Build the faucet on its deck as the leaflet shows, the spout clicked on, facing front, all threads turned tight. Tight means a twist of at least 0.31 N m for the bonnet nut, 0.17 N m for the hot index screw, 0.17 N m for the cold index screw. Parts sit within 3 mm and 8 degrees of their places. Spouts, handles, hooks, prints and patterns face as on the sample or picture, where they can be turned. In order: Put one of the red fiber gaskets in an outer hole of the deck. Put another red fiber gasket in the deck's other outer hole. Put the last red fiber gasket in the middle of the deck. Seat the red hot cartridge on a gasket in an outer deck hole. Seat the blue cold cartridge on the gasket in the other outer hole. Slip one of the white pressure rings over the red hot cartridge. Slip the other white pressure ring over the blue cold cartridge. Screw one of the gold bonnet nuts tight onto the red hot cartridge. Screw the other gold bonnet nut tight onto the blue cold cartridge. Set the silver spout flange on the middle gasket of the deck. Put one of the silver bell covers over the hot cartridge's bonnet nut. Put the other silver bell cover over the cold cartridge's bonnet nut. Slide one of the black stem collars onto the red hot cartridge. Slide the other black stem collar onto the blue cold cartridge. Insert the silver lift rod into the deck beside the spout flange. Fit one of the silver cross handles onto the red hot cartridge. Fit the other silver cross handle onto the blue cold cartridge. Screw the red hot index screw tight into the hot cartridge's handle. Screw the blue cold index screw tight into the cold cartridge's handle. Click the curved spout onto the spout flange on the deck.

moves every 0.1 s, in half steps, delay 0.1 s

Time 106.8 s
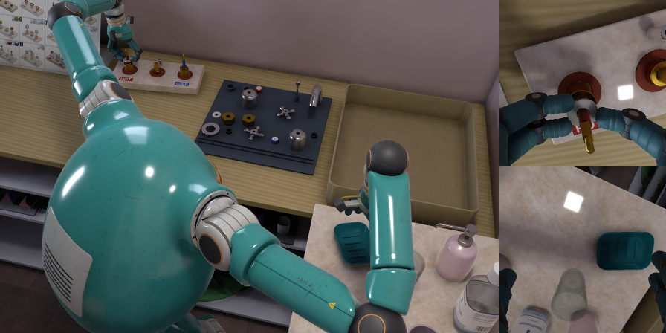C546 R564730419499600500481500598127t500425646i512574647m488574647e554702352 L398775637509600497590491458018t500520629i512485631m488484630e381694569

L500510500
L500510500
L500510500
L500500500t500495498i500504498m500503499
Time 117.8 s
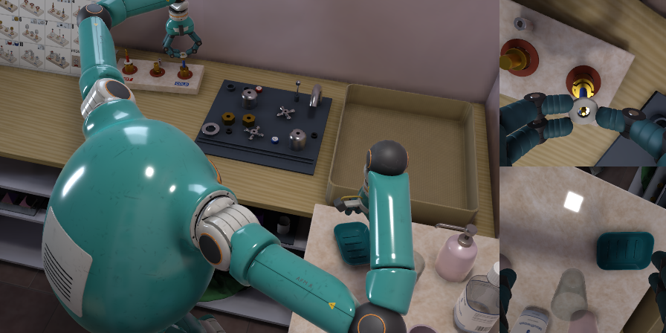C546 R564730419499600500481500598127t500425646i512574647m488574647e554701351 L447765631500600500598500521019t500520630i512484631m488484631e397700576

hold
L500502500
L500506500
L500510500
L500512500
L500512500
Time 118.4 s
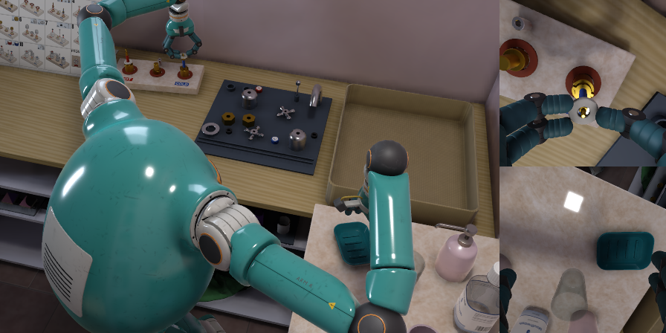C546 R564730419499600500481500598127t500425646i512574647m488574647e554701351 L447766631500600500598500521019t500520630i512484631m488484631e397700576

L501510498
L501510498
L500510500
L500512500
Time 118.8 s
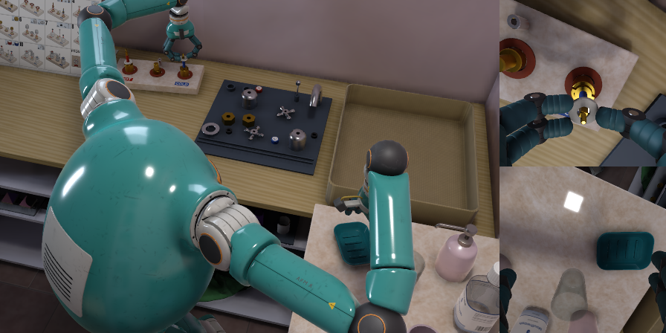C546 R564730419499600500481500598127t500425646i512574647m488574647e554701351 L447768631500600500598500521019t500520630i512484631m488484631e397701576

L500512500
L500510500
L500510500
L500512500
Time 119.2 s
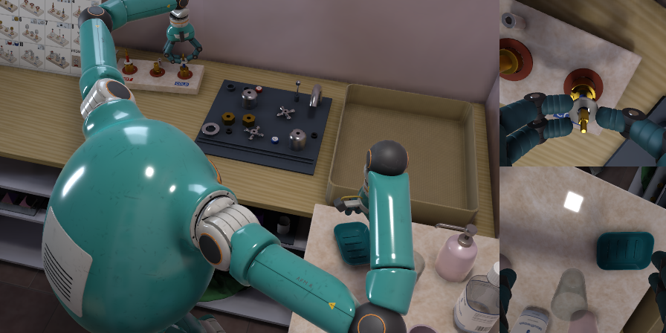C546 R564730419499600500481500598127t500425646i512574647m488574647e554701351 L447771631500600500598500521019t500520630i512484631m488484631e397702576

L500512500t500494496i500503498m500504498
L500510500
L500510500
L500510500
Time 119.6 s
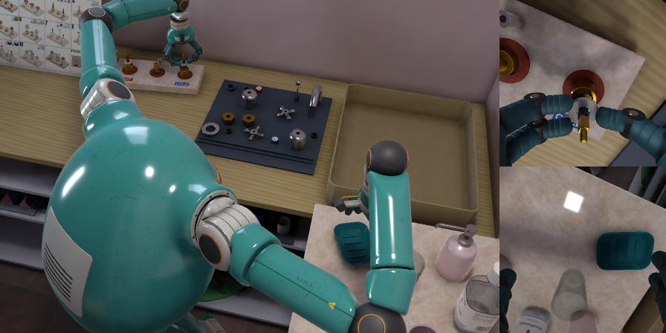C546 R564730419499600500481500598127t500425646i512574647m488574647e554701351 L447773631500600500598500521019t500520630i512484631m488484631e398703576

L500510500
L500510500
L500512500
L500512500
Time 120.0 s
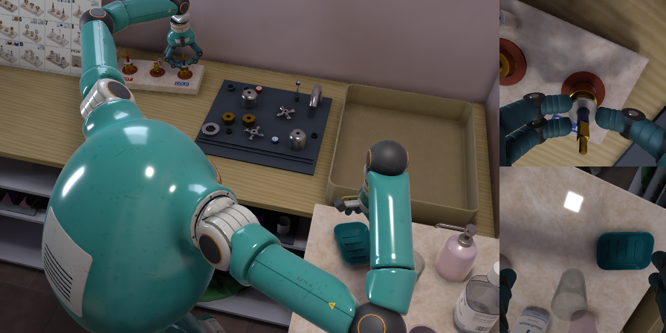C546 R564730419499600500481500598127t500425646i512574647m488574647e554701351 L447775631500600500598500521019t500519630i512483631m488484631e398704577

L500510500
L500508500
L500500500
hold
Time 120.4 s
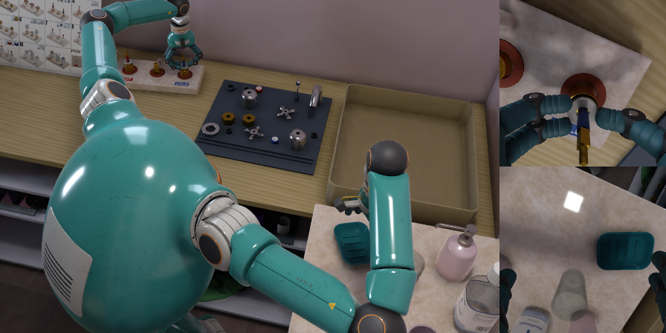C546 R564730419499600500481500598127t500425646i512574647m488574647e554701351 L447777631500600500598500521019t500519629i512483630m488483631e398704577

hold
hold
hold
hold
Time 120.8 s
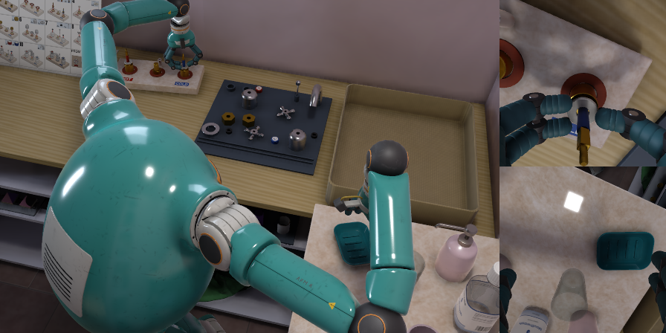C546 R564730419499600500481500598127t500425646i512574647m488574647e554701351 L447776631500600500598500521019t500519629i512483630m488483631e398704577

Lt500497499i500502499m500503499
Lt500499500i500501500m500501500
Lt500501500i500499500m500499500
Lt500503500i500497500m500497500
Lt500505500i500495500m500495500
Lt500504500i500495500m500494500
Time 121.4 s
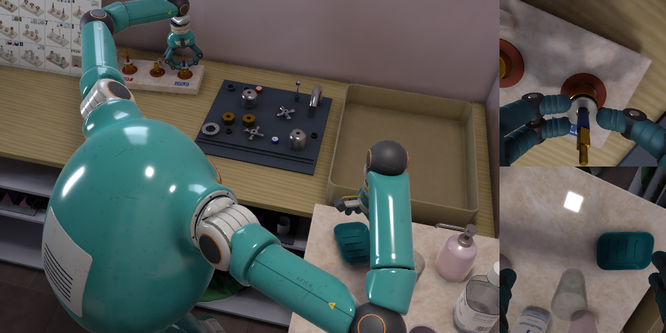C546 R564730419499600500481500598127t500425646i512574647m488574647e554701351 L447776631500600500598500521024t500522629i512481631m488481631e398704577

Lm500496500
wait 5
Lt500501502i500498502m500499501
Lt500510510i500489509m500489509
Lt500528517i500471516m500471516
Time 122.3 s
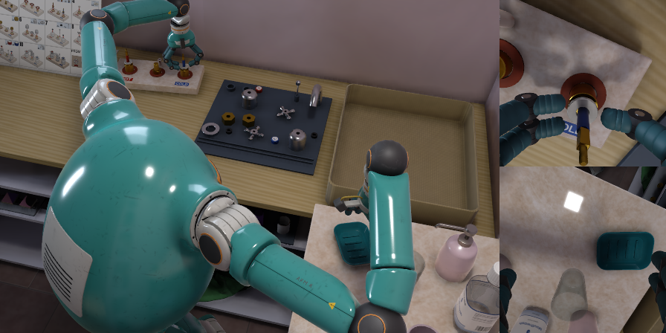C546 R564730419499600500481500598127t500425646i512574647m488574647e554701351 L447776631500600500598500521031t500525630i512477632m488477632e398704577

Lt500541515i500457514m500456514
Lt500538507i500461507m500461507
Lt500523500m500476500
Lt500512498i500489499m500490499
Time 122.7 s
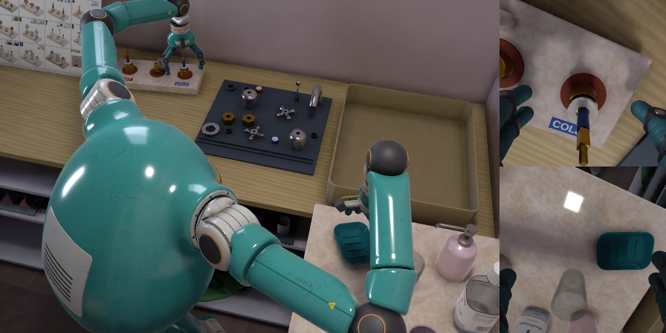C546 R564730419499600500481500598127t500425646i512574647m488574647e554701351 L447776631500600500598500521118t500567647i512432648m488432648e398704577

Lm500497499
hold
L500490500
L501470498
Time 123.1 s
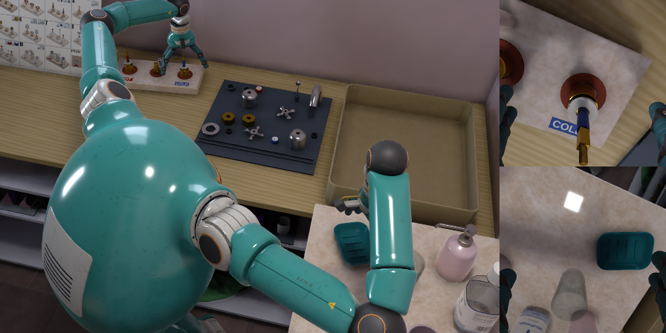C546 R564730419499600500481500598127t500425646i512574647m488574647e554701351 L447776631500600500598500521126t500575646i512425647m488427647e398704577

L511458483500506500500t500492500i500508500m500507500
L531458456500514500500t500488500i500513500m500512500
L549468434500522500500m500512500
L559482420500528500500t500491499i500509499m500511499
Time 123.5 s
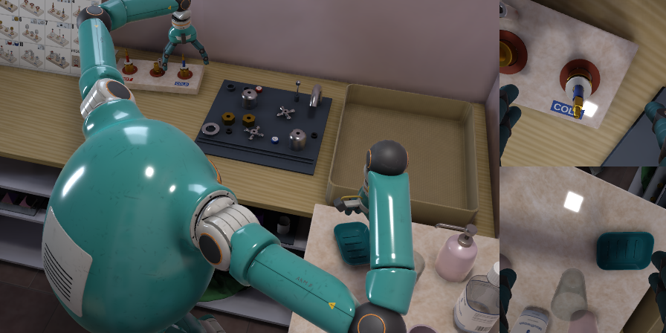C546 R563730419499600500481500598127t500425646i512574647m488574647e554701351 L451768625500600501599500514113t500566646i512436648m488436647e396700576

L564494412500530500500t500493499i500510499m500511499
L567498411500532500500t500494500i500511500m500512500
L569500410498536499500t500494500i500511500m500513500
L567500411498536499500t500493500i500512500m500513500
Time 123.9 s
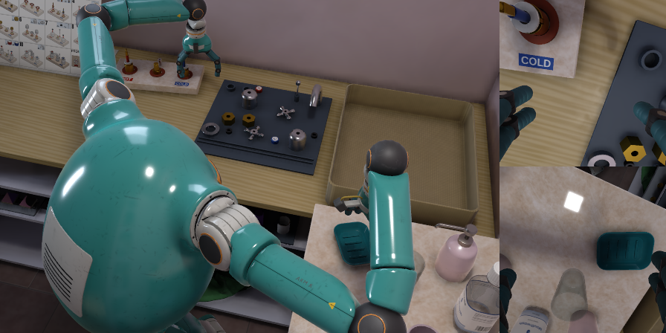C546 R564730419499600500481500598127t500425646i512574647m488574647e554701351 L465767606500600501600500491092t500558646i512447647m488449646e398700577

L567502411499536502500t500492500i500511500m500512500
L567506411500536500500t500492500i500512500m500512500e546510510
L562518417498534499500t500491500i500512500m500510500
L550534432498532499500t500491500i500510500m500505500
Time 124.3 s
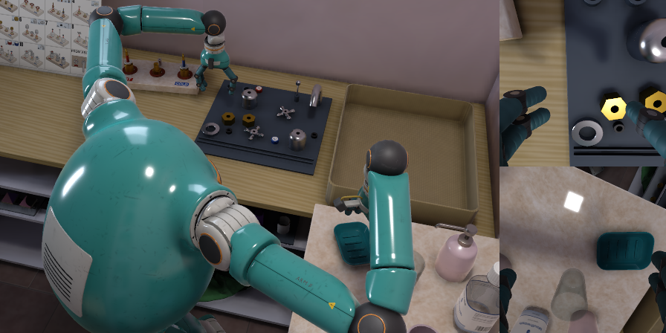C546 R564730419499600500481500598127t500425646i512574647m488574647e554701351 L480768586500600501593500464070t500549646i512461647m488463646e408703579

L534546453500530500500t500491500i500505500m500504500
L516546476500526500500t500490500i500503500
L506534492498520499500t500499500i500502500
L501516498t500496499i500506499m500505499
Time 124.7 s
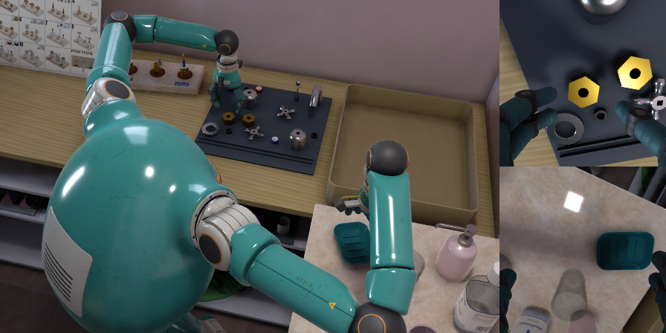C546 R564730419499600500481500598127t500425646i512574647m488574647e554701351 L486776578500600501585501447054t500539646i512468647m488468646e413708579

L500504500t500495500i500501500m500501500
Lt500496500i500502500m500501500
Li500498500m500498500
L499508502t500498500
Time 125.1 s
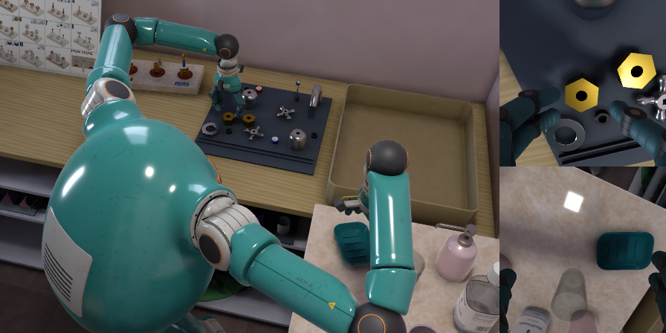C546 R564730419499600500481500598127t500425646i512574647m488574647e554701351 L486778578500600500582500443047t500534645i512471647m488470646e413709579

L499524502m500499500
L500536500
L500538500
L502528501
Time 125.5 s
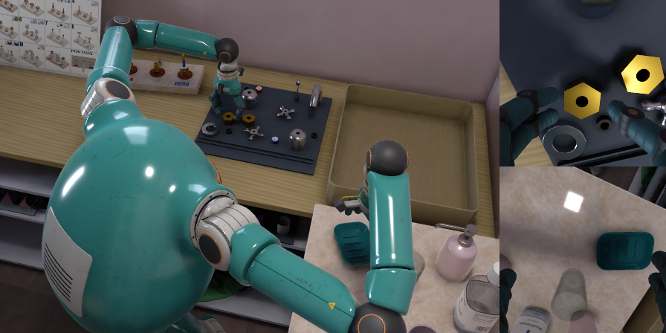C546 R564730419499600500481500598127t500425646i512574647m488574647e554701351 L486784578500600500582500443046t500533645i512469646m488469646e414712579

hold
L500502500
hold
L500500500500498500500
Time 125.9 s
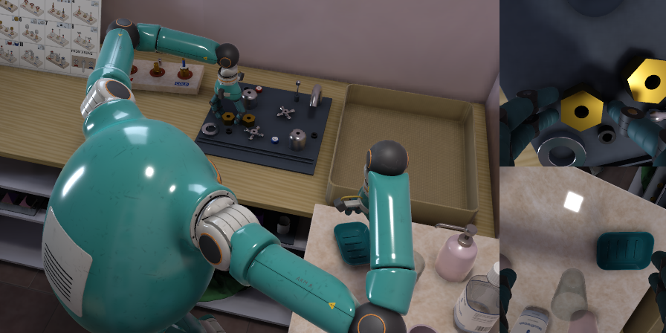C546 R564730419499600500481500598127t500425646i512574647m488574647e554701351 L486786578500600500582500443046t500532645i512469646m488469646e414713579

hold
hold
L498500499
Lt500496500i500504500m500503500
Lt500495500i500505500m500504500
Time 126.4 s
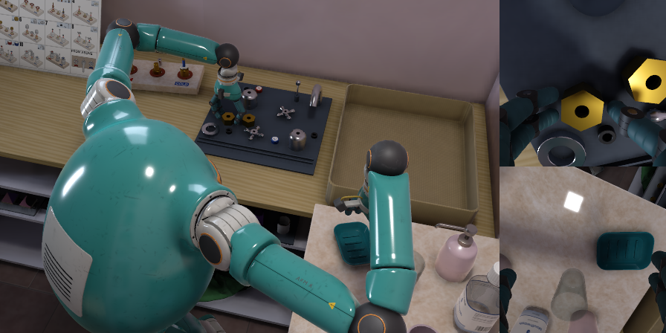C546 R564730419499600500481500598127t500425646i512574647m488574647e554701351 L486786578500600500583500444045t500532646i512469646m488470646e414713579

Lt500495500
Lt500495500i500505500m500504500
Lt500495500i500505500m500504500
Lt500495500m500504500
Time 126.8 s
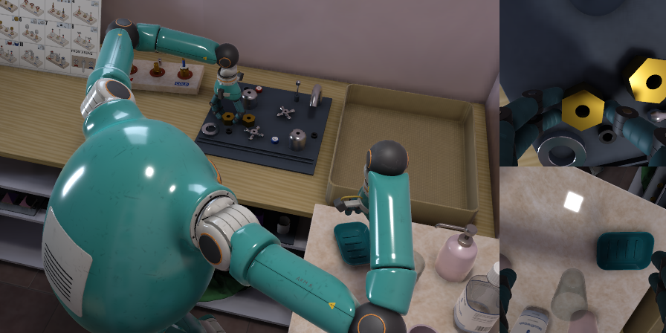C546 R564730419499600500481500598127t500425646i512574647m488574647e554701351 L486786578500600500583500444035t500526646i512474647m488474646e414713579

Lt500499500i500501500m500500501
Lt500492497i500506498m500505499
Lt500485494i500511496m500510497
Lt500480492i500516495m500515495
Lt500481493
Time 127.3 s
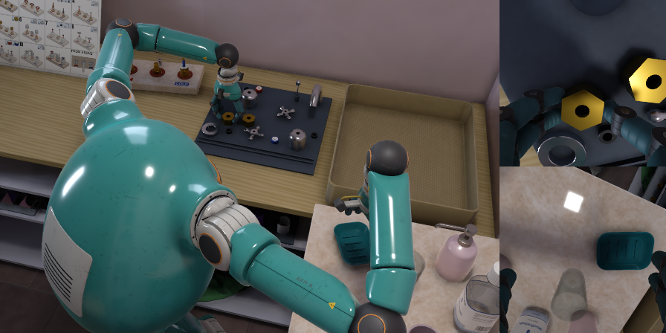C546 R564730419499600500481500598127t500425646i512574647m488574647e554701351 L486786578500600500583500444033t500525645i512475646m488475646e414713579

L501500498m500515496
hold
hold
hold
L499474502
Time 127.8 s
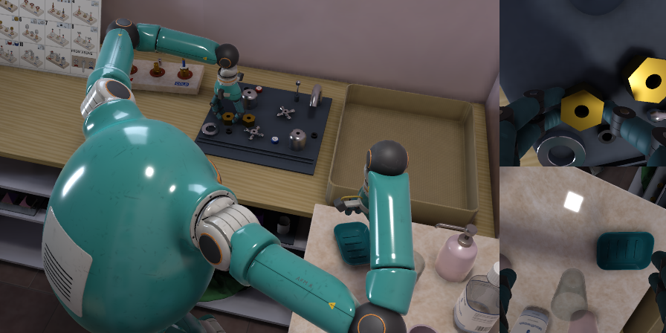C546 R564730419499600500481500598127t500425646i512574647m488574647e554701351 L486786578500600500583500444032t500524645i512475646m488475646e414713579

L497448503500496500500
L493430506502478501500
L485426509500456500500
L476424516500440500500
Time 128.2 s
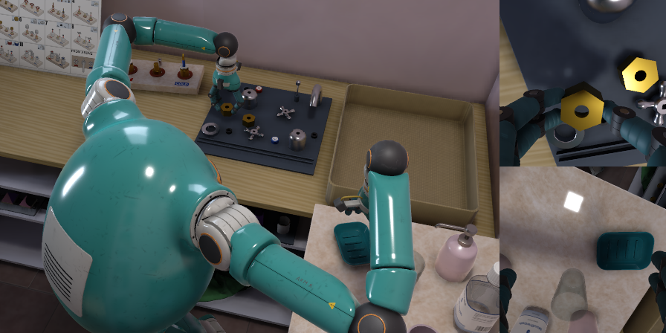C546 R564730419499600500481500598127t500425646i512574647m488574647e554701351 L485775579500600501589500454032t500524645i512475646m488475646e412709579

L467426523500434500500
L456432529500428500500
L447440534500424500500
L440450540499420502500
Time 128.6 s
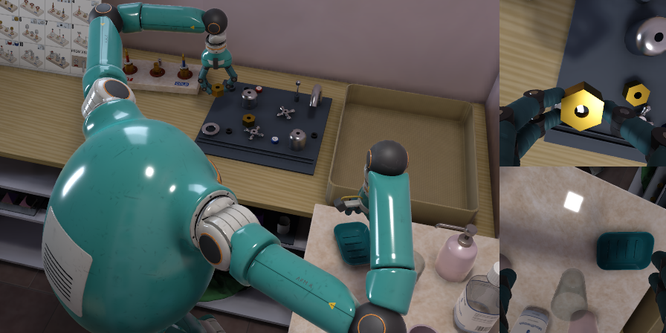C546 R564730419499600500481500598127t500425646i512574647m488574647e554701351 L476758585500600501599499511032t500524645i512475646m488475646e401698577

L436458545497416501500e447462481
Re501500503 L433466548498412499500
L428474548500410500500
L426484548499408502500
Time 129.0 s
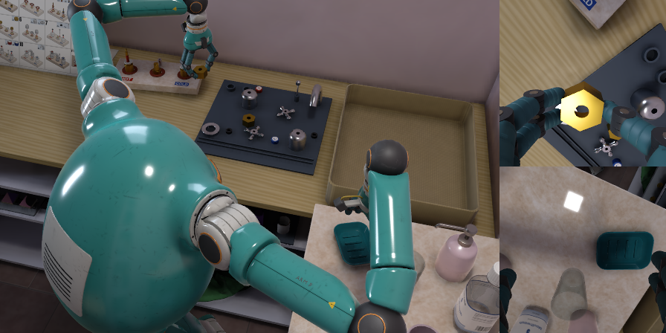C546 R563731419499600500481500598127t500425646i512574647m488574647e554702352 L461751595500600500572500569032t500524645i512475646m488475646e390692572

L428480550502406501500
L426490550499404502500
L426494550499402502500
L428496550500402500500
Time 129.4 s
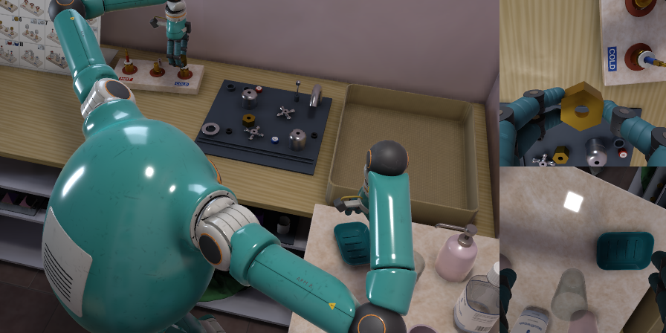C546 R564730419499600500481500598127t500425646i512574647m488574647e554702352 L445747606500600500508500600032t500524645i512475646m488475646e381687567

L427498552500402500500
L425500551500404500500
L426500550502406501500
L426500550500406500500
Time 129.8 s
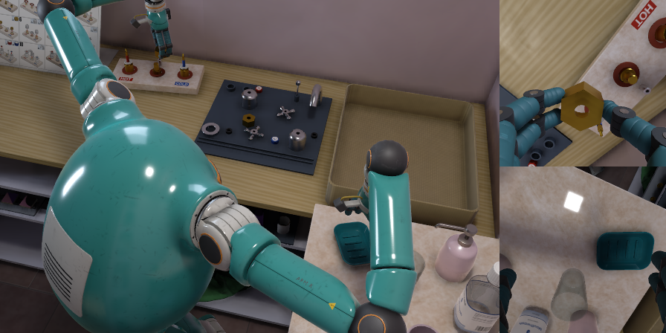C546 R564730419499600500481500598127t500425646i512574647m488574647e554702352 L430747615500600500447500585032t500524645i512475646m488475646e378684564

L426500550500408500500
L428500550499410502500
L428500550499414502500
L431504547500418500500
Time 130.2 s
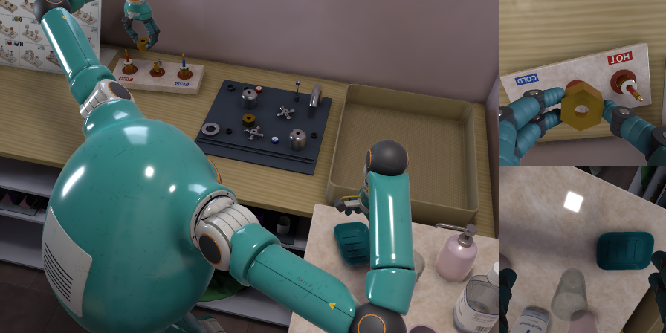C546 R564730419499600500481500598127t500425646i512574647m488574647e554702352 L414747626500600500405500531032t500524645i512475646m488475646e376683563

L435508543502422501500
L445516538502428501500
L457524530500432500500
L473530519500438500500
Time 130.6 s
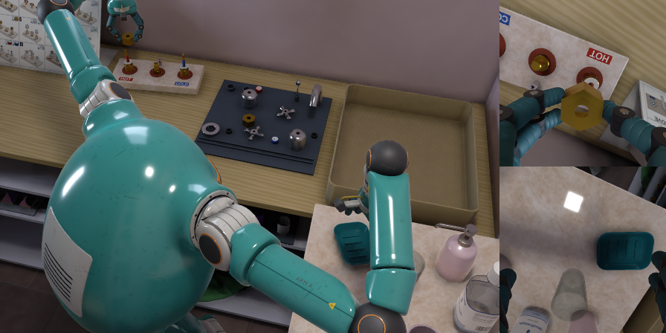C546 R564730419499600500481500598127t500425646i512574647m488574647e554702352 L400750636500600500405501469032t500524645i512475646m488475646e378686565

L488532508499446502500
L497520503499468502500
hold
hold
